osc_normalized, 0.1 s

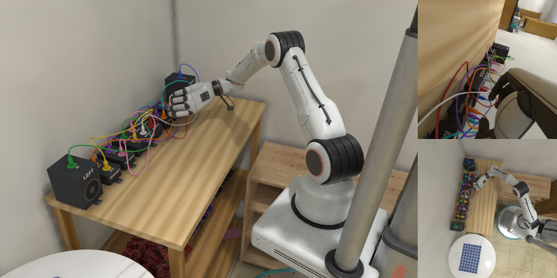R 781 -154 934, 90 24 -37, -25 97 2, 29, tips 24 31 155, 23 100 156, 9 62 106, -14 57 93, -31 56 82. Base. Camera -112 773 1620, 50 -67 -55, -80 -60 1

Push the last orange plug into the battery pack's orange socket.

[-0.061, -0.020, 0.040, 0.002, 0.014, -0.078, 0.62, 0.002, 0.006, 0.001, 0.000, 0.000, 0.000, 0.000, 0.000, 0.000, 0.000, 0.000, 0.000, 0.000, 0.000, 0.000, 0.000, 0.000, 0.000]
